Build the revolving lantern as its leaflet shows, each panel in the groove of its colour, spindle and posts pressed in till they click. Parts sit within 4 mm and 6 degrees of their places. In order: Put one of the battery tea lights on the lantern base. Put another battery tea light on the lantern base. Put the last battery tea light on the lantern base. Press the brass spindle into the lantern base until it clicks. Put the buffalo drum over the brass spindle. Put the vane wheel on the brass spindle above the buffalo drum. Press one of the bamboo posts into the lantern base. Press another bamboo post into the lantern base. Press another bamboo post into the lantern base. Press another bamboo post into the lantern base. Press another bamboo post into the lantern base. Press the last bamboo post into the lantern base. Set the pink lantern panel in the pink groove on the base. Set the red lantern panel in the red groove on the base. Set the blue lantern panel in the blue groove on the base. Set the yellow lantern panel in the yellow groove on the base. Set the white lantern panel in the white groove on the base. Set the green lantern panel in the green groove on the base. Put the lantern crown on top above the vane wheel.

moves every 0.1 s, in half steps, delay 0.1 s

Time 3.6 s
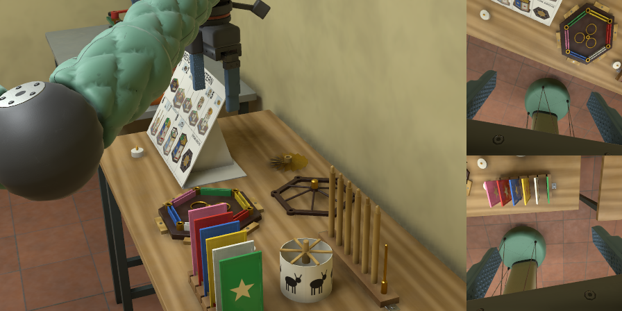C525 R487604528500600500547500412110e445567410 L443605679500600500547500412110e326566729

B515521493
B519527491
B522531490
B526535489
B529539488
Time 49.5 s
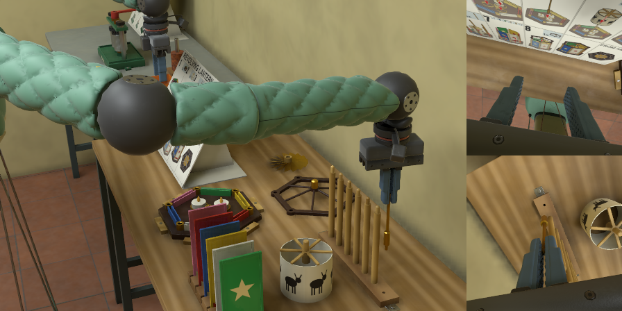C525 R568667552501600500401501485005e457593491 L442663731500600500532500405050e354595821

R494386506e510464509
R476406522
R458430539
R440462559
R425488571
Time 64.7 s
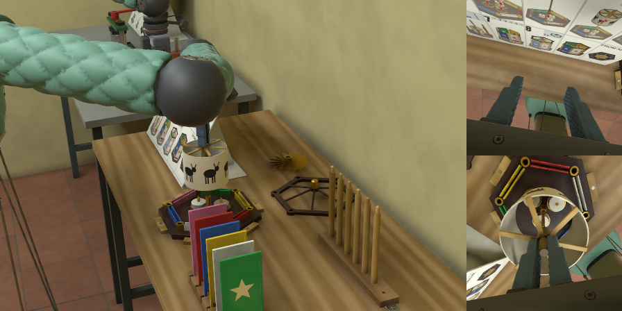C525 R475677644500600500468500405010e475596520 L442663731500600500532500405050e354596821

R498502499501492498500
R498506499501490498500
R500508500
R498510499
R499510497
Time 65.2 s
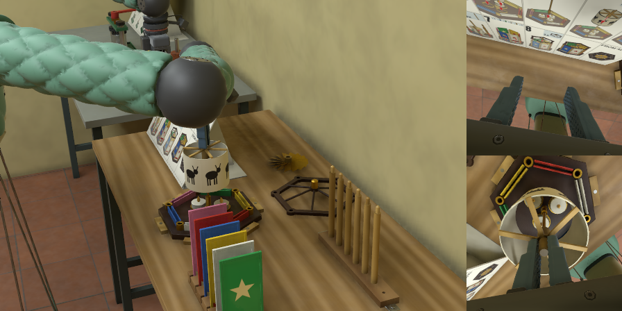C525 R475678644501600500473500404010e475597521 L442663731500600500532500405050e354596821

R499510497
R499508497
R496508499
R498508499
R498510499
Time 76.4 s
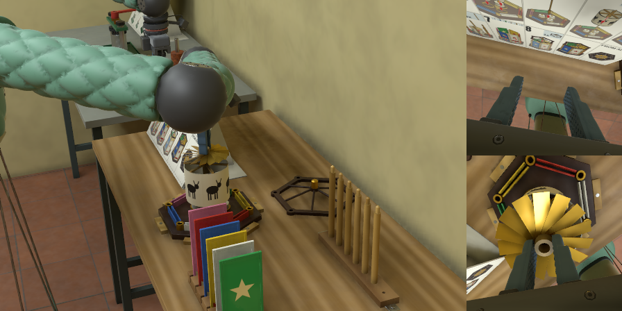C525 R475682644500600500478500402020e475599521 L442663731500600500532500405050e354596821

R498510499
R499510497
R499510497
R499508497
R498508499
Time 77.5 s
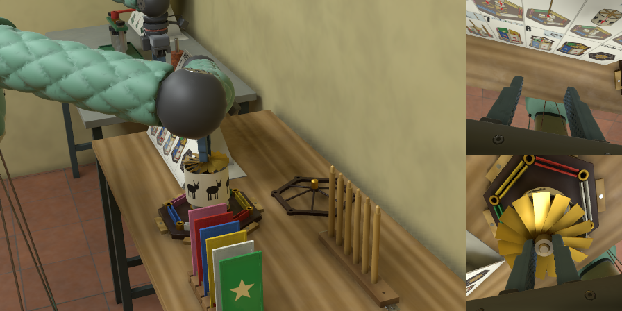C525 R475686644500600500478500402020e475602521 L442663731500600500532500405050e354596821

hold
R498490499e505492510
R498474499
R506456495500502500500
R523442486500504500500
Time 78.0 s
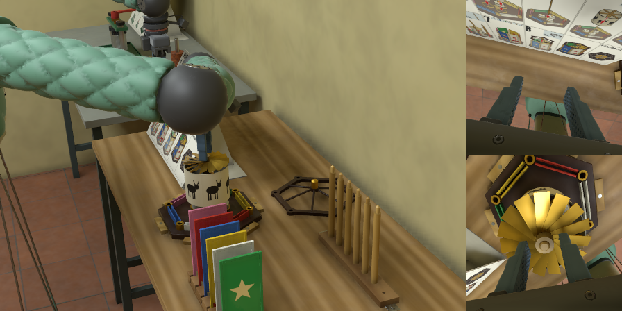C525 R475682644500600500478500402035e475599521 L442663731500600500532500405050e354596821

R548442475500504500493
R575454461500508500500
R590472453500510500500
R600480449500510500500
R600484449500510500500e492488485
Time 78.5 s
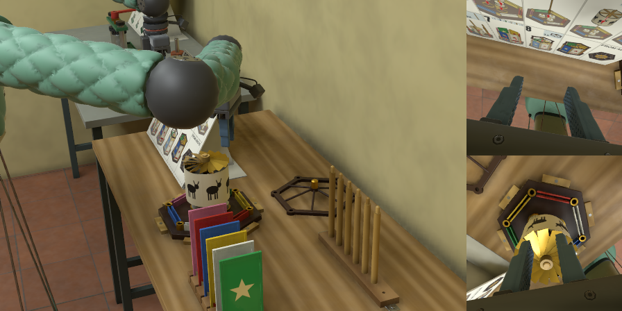C525 R494673635500600500471500404028e471594513 L442663731500600500532500405050e354596821

R602484448501510498500
R600484449501510498500
R597486451498510499500
R598484449498512499500
R600484449501512498500
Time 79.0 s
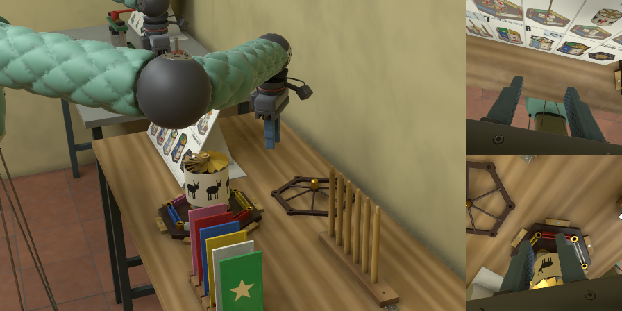C525 R521669622499600500463499407028e469591508 L442663731500600500532500405050e354596821

R600486449501510498500e508494513
R597488453501510498500
R592498455499510497500
R572518464498508499500
R548544475
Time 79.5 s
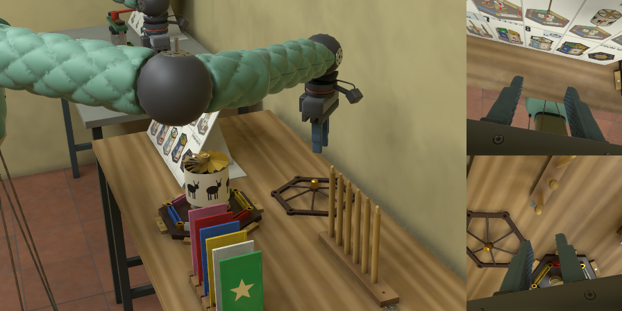C525 R543669611500600500455500411028e470590509 L442662731500600500532500405050e354596821

R523566488501502498500
R505574497
R498566499
R497546501
R496532501
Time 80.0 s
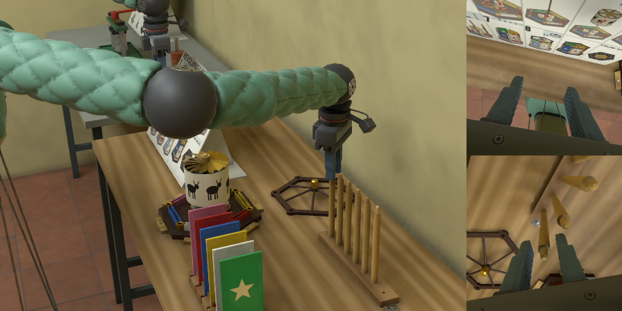C525 R548686608500600500454500411028e471598512 L442663731500600500532500405050e354596821

R496516501
hold
R498498499
hold
R498498499
R498498499500500500471
hold
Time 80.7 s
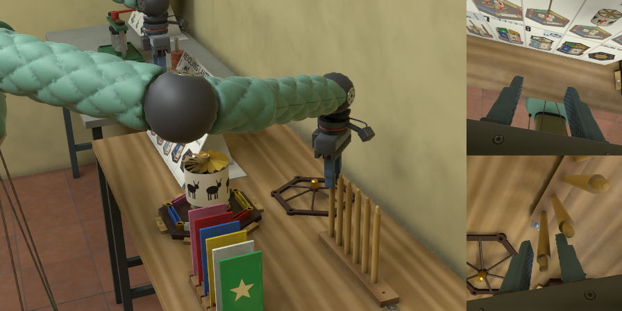C525 R548689608500600500454500411028e471599512 L442663731500600500532500405050e354596821

hold
hold
hold
hold
R498490499
R498474499
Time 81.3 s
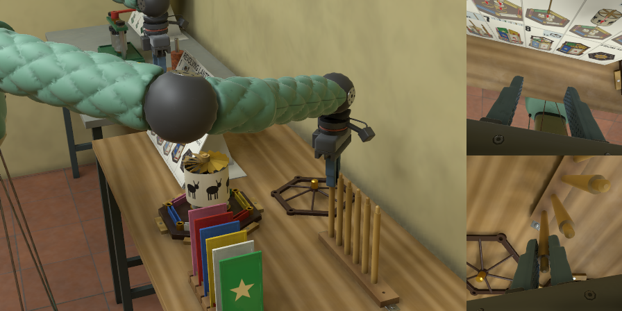C525 R548689608500600500454500411013e471599512 L442663731500600500532500405050e354596821

R493452502
R483426507
R466412515
R443414522
R423426531
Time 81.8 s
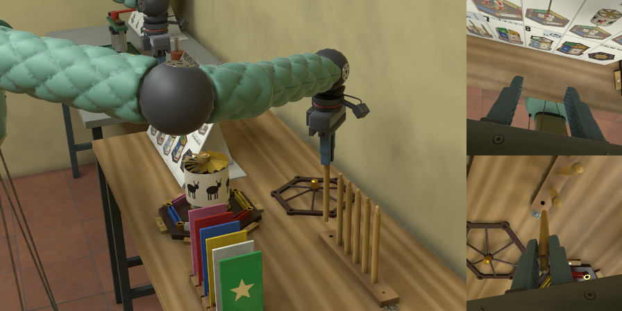C525 R542671611501600500454500411013e469593508 L442663731500600500532500405050e354596821

R411438535e501478498 Le509506497
R408444538e503476503
R406448540
R406450538
R406450538
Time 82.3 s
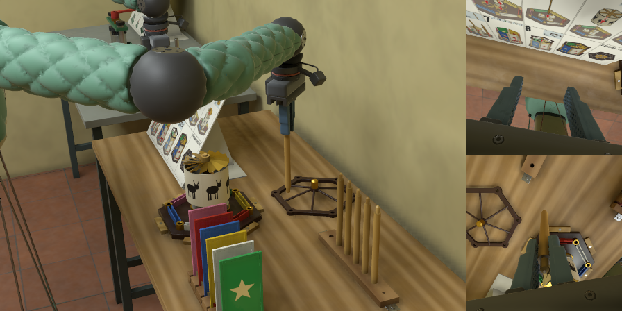C525 R521659620501600500454500411013e468588505 L442663731500600500532500405050e354597821

R405452537
R405452537
R406450538
R404450539e515482526
R404456539e516478528
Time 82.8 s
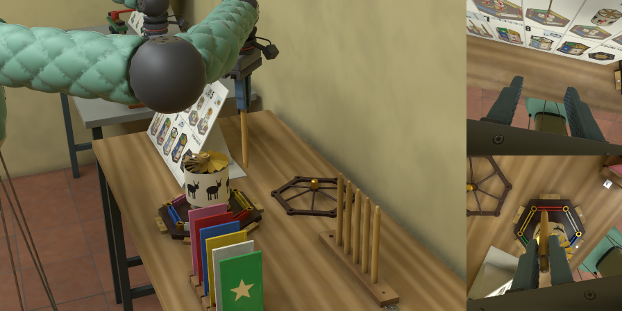C525 R497646629501600500454500411013e468584506 L442663731500600500532500405050e354597821

R401458540
R400468540
R397470541
R395486541
R400504540
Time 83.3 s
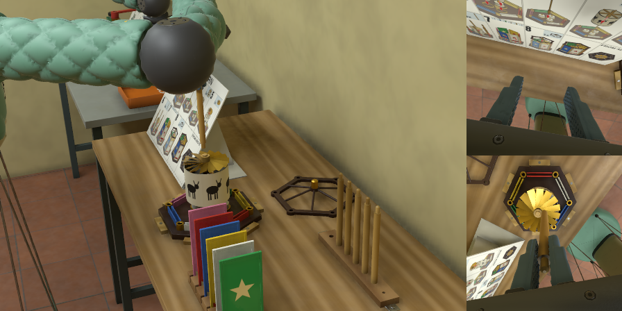C525 R469638641501600500454500411013e473578515 L442663731500600500532500405050e354597821

R405528537e528508557
R419554531
R436578524
R455596515
R473604506
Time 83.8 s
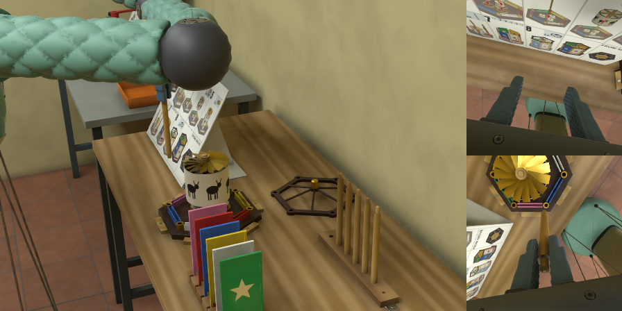C525 R451653649500600499454500411013e478586527 L442663731500600500532500405050e354597821

R487606500e505558518
R497596497e501552509
R497576497
R497556497
R499536497
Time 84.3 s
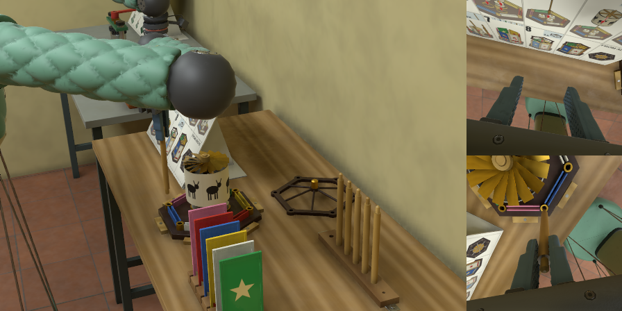C525 R449675649500600500454500411013e479597529 L442663731500600500532500405050e354596821

R499520497
R498508499
hold
hold
R499496497
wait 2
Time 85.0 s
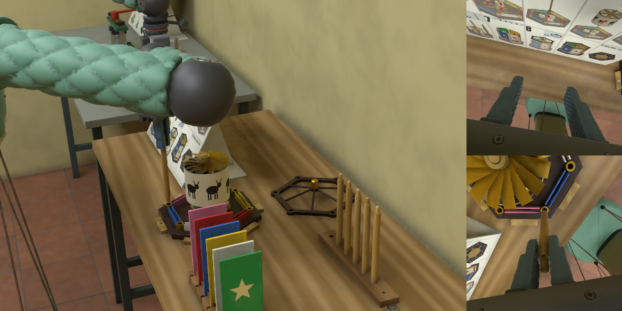C525 R449679649500600500454500411013e479600530 L442663731500600500532500405050e354596821

R499496496
hold
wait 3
R499502497
R499506497
R499510497
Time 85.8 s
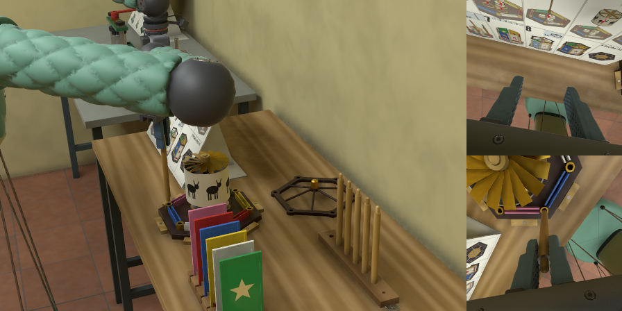C525 R449680649500600500454500411013e479600529 L442663731500600500532500405050e354596821

R499510497
R497510497
R497510497
R499510497
R499510497
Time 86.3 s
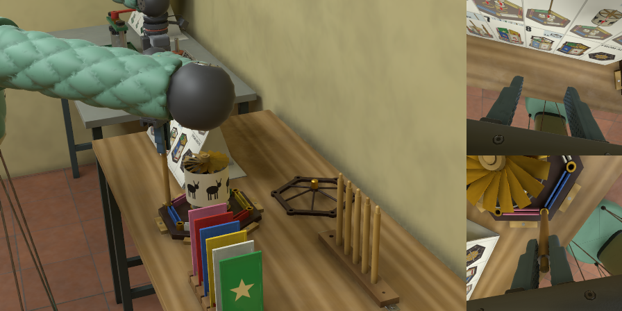C525 R449683649500600500454500411013e478602529 L442663731500600500532500405050e354596821

R499510497
R499510497
R499510497
R499514497
R499518497
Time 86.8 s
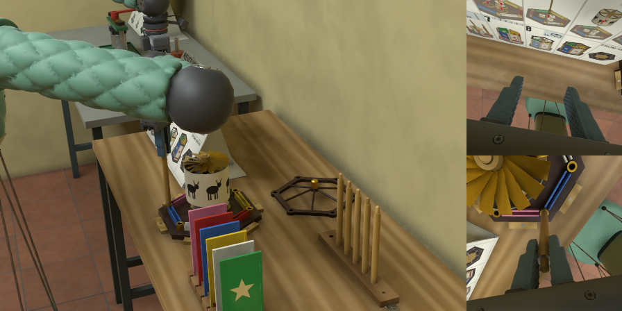C525 R449684649500600500454500411013e478603529 L442663731500600500532500405050e354596821

R499518497
hold
hold
hold
R499506497
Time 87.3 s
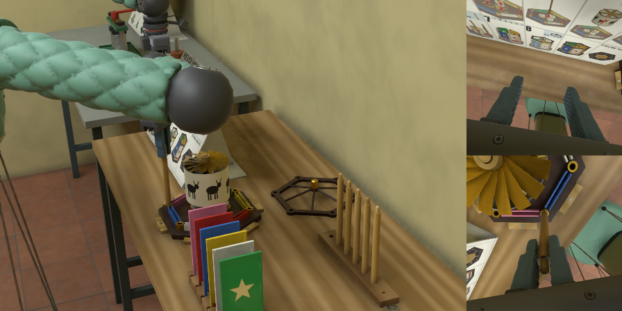C525 R449685649500600500454500411013e478604530 L442663731500600500532500405050e354597821

R499498497500502500516e503496505
hold
hold
R497496497
R497492497
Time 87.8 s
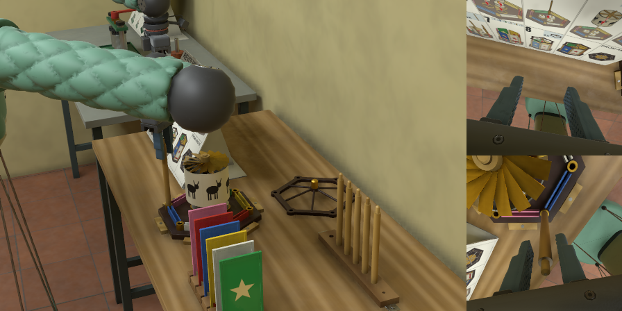C525 R450685649500600500453500412029e479603530 L442663731500600500532500405050e354597821

R497480497
R499460497
R501432498
R503414497
R521416486e495450482
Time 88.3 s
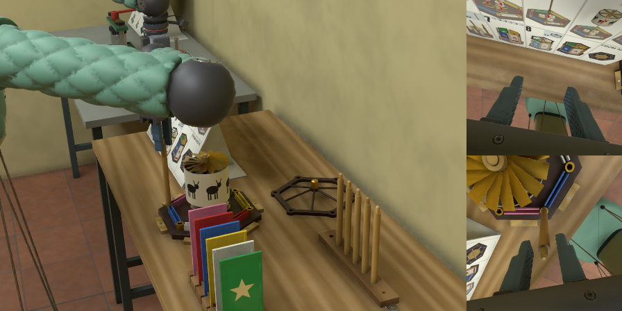C525 R449678649500600500453500412029e479599529 L442663731500600500532500405050e354597821

R544436474
R573462460
R595484450
R603496446
R605500447
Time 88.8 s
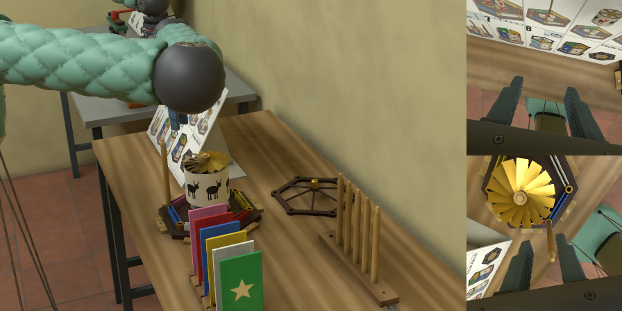C525 R466664641500600500453500412029e473590515 L442663731500600500532500405050e354597821

R605500447e478496457
R603500446e482492469
R602500448
R602500448
R604498449
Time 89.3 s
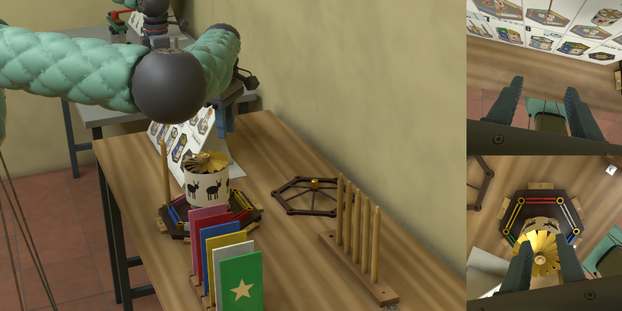C525 R494665627500600500453500412029e467589504 L442663731500600500532500405050e354597821

R602500448
R600502449
R600500447e503500505
R602500448e507498511
R602498448
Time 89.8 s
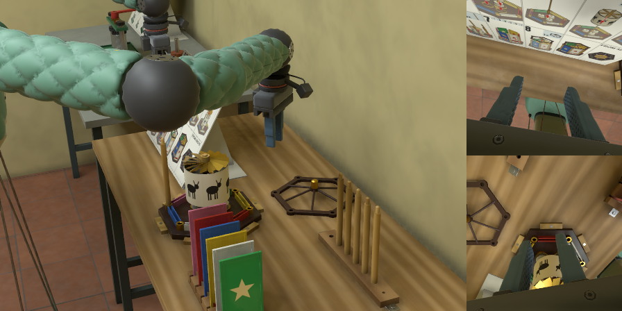C525 R519665615499600500453500412029e465589501 L442663731500600500532500405050e354596821

R602502450
R602500450
R589518457
R572536464
R542562480
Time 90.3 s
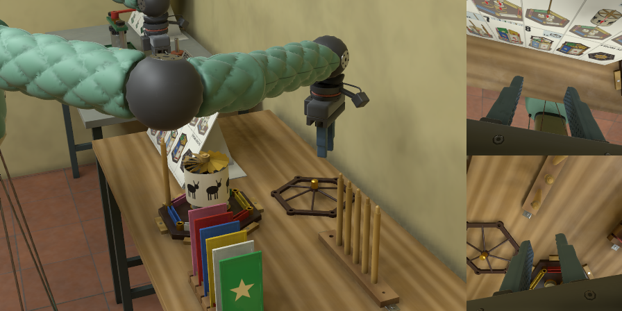C525 R545667601499600500453500412029e466590504 L442663731500600500532500405050e354596821

R518578491e519532533
R503574499
R497558501
R496538501
R496522501
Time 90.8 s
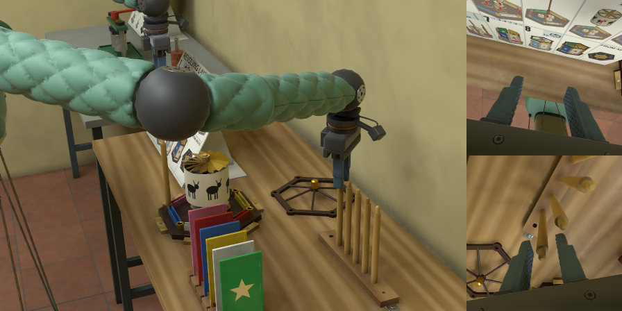C525 R552685598500600500453500412029e468596507 L442663731500600500532500405050e354596821

R497510501
hold
hold
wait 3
R497496503
hold
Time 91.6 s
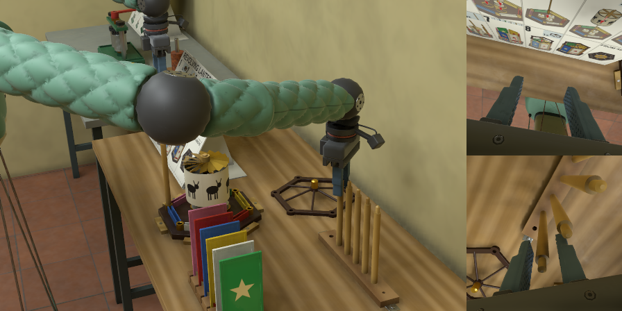C525 R551688599500600500453500412029e469598508 L442663731500600500532500405050e354596821

hold
hold
R496496501
R497498503500498500471
hold
hold
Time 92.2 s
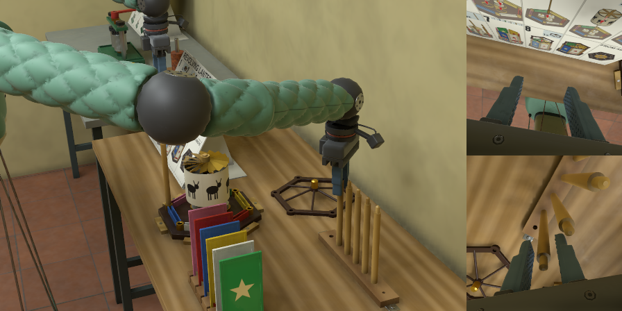C525 R551689599500600500454500411013e469598508 L442663731500600500532500405050e354596821

R496496499
R496494499
R498478499
R497460503
R493442515
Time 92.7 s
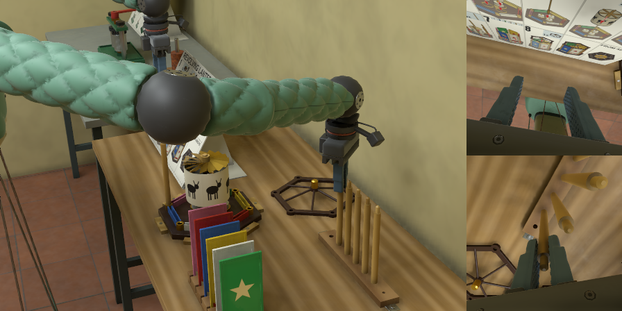C525 R551686599500600500454500411013e469597508 L442663731500600500532500405050e354596821

R485434533
R472444564e524484539
R459464590e533490556
R451482602e536500566
R444488606e531504562
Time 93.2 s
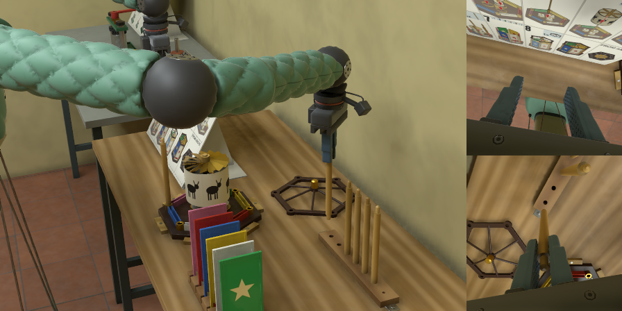C525 R544674617500600500454500411013e473592515 L442663731500600500532500405050e354597821

R437490600e529506561
R430490596e527506561
R424492589e526508558
R421488586e525504560
R414490582e521504553
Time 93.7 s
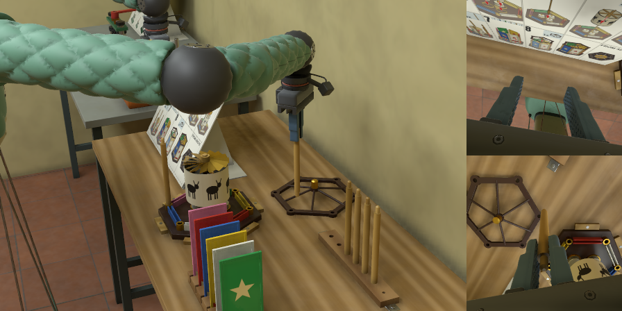C525 R528673639500600500454500411013e477592524 L442663731500600500532500405050e354596821

R409488576
R404492564
R399492561
R395492553
R393492548
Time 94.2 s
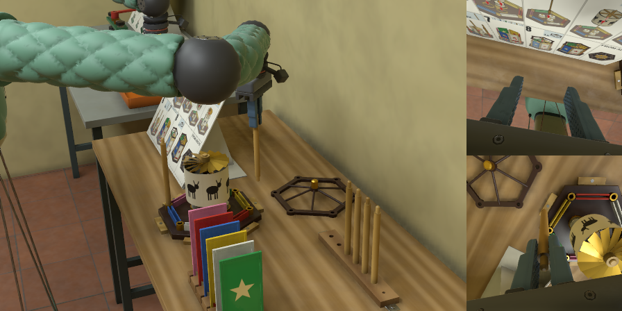C525 R504671658500600500454500411013e481592534 L442663731500600500532500405050e354597821

R389492539e511502537
R387492534
R387498526
R393510519
R417528512
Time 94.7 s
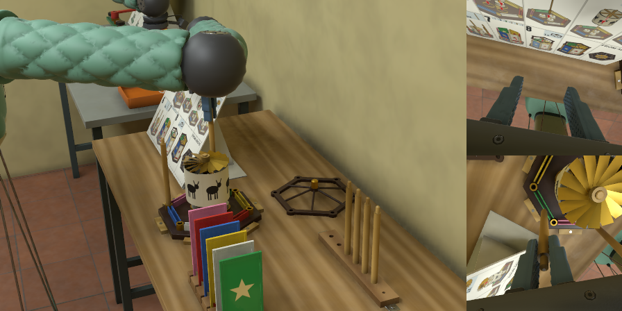C525 R475670668500600500454500411013e484592543 L442663731500600500532500405050e354596821

R450540505
R475540500
R492528500
R499514497
hold
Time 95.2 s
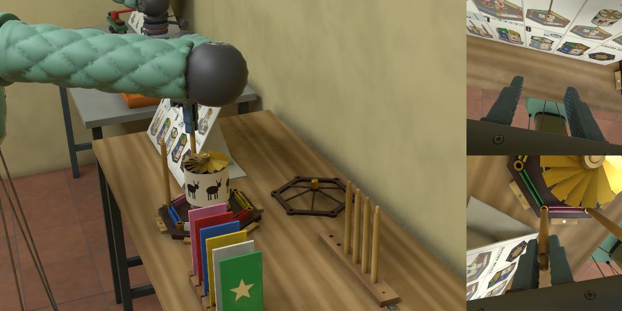C525 R466679669500600500454500411013e484598547 L442663731500600500532500405050e354596821

hold
hold
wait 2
R499498496
R500498494
R499498496
